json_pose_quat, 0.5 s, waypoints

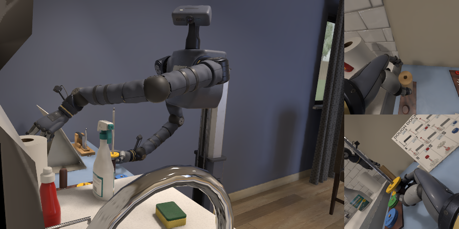R 397 -89 71, 52 85 -3, 85 -51 16, 22, tips 15 28 124, 21 65 126, 6 66 126, -11 63 122, -28 61 109. L 725 60 230, 25 -37 -90, -83 -56 0, 78, tips 15 -1 124, 24 -94 126, 6 -95 125, -10 -40 66, -22 -39 60. Base. Camera 788 1162 535, -48 -86 -17, -88 48 7
{"right": {"position": [0.397, -0.089, 0.071], "rotation": [0.293, -0.596, -0.400, -0.632], "gripper": 0.022, "thumb": [0.015, 0.028, 0.124], "index": [0.021, 0.065, 0.126], "middle": [0.006, 0.066, 0.126], "ring": [-0.011, 0.063, 0.122], "little": [-0.028, 0.061, 0.109]}, "left": {"position": [0.725, 0.060, 0.230], "rotation": [0.107, 0.860, -0.458, 0.200], "gripper": 0.078, "thumb": [0.015, -0.001, 0.124], "index": [0.024, -0.094, 0.126], "middle": [0.006, -0.095, 0.125], "ring": [-0.010, -0.040, 0.066], "little": [-0.022, -0.039, 0.060]}, "base": [0.000, 0.000, 0.000]}

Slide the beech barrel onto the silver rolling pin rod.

{"right": {"position": [0.396, -0.090, 0.065], "rotation": [0.294, -0.598, -0.400, -0.630], "gripper": 0.006, "thumb": [0.014, 0.058, 0.112], "index": [0.020, 0.046, 0.119], "middle": [0.006, 0.059, 0.124], "ring": [-0.011, 0.059, 0.120]}, "left": {"position": [0.728, 0.057, 0.197], "rotation": [0.105, 0.857, -0.462, 0.203], "gripper": 0.068, "thumb": [0.015, -0.004, 0.124], "index": [0.024, -0.090, 0.126], "middle": [0.006, -0.090, 0.125], "little": [-0.021, -0.039, 0.058]}, "base": [0.000, 0.000, -0.001]}
